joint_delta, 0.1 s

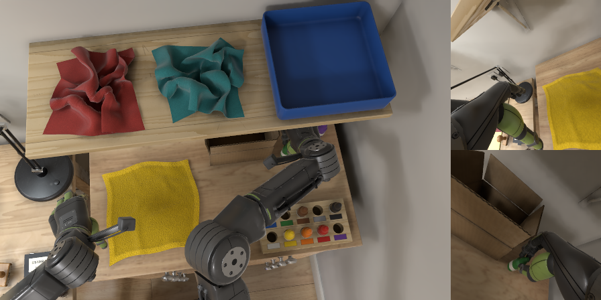R joints 132 10 109 87 -98 -57 -76, 433 -598 77, 0 0 -100, 92 -39 0, 9, tips 16 34 125, 24 59 126, 6 58 126, -10 41 57, -21 41 51. L joints 114 0 -77 78 -106 100 -105, 482 -94 177, 0 0 -100, -100 0 0, 96, tips 15 12 123, 21 -106 124, 4 -106 125, -13 -107 122, -28 -104 102. Torso joints 242. Base. Camera 230 -273 1044, 27 -17 -95, -50 -87 1

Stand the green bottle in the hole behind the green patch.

R538478485579501491437491t501512496i499495498m500493497r499501499l500500500 L500500500501500500500500 B500500500
